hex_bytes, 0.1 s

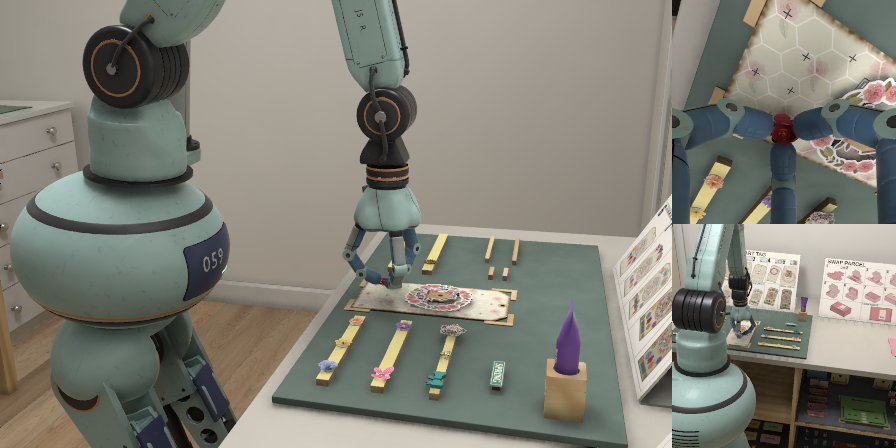R 66 407 1000, 0 100 -1, 96 0 -28, 15, tips 0 -17 133, 14 8 132, -13 7 132. Base. Camera 446, -1 30 95, 100 2 0

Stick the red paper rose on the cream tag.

8327F3829800800800FEE800800800800800800800800800800800800
